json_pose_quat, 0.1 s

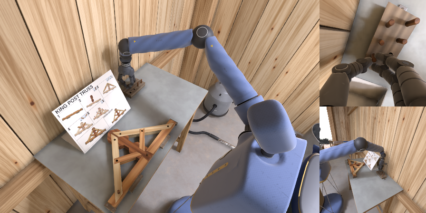R 954 -194 69, 0 0 -100, -89 -46 0, 0, tips 0 -11 176, 15 14 179, -15 7 176. Base. Camera 192 523 1024, 36 -56 -74, -78 -62 10
{"arm": {"position": [0.954, -0.194, 0.069], "rotation": [0.000, 0.854, -0.520, 0.000], "gripper": 0.000, "thumb": [0.000, -0.011, 0.176], "index": [0.015, 0.014, 0.179], "middle": [-0.015, 0.007, 0.176]}, "base": [0.000, 0.000, 0.000]}

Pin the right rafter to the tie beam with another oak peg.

{"arm": {"position": [0.954, -0.193, 0.082], "thumb": [0.000, -0.004, 0.174], "index": [0.015, 0.004, 0.175], "middle": [-0.015, 0.006, 0.176]}}
